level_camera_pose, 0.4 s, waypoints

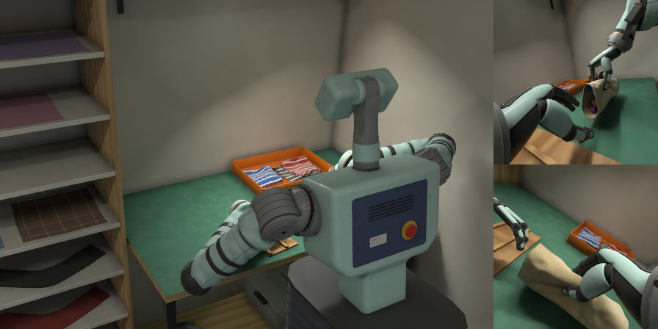R 245 931 1632, -26 96 -13, -48 -1 88, 8, tips 12 23 105, 17 44 106, 2 43 105. L 143 944 1552, 66 71 25, -5 37 -93, 45, tips 13 -11 105, 18 -68 106, 3 -68 105. Base. Camera 1013, 1 44 90, 100 -2 0
R561733658474596487452499588008t500500500i500500500m500500500 L536736638566571525495537407045t500500500i500500500m500500500 B500500500

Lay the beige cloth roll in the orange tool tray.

R559731664474596487452499588000t503525491i499484493m501493496 L536736638566571525495538407045t499500500
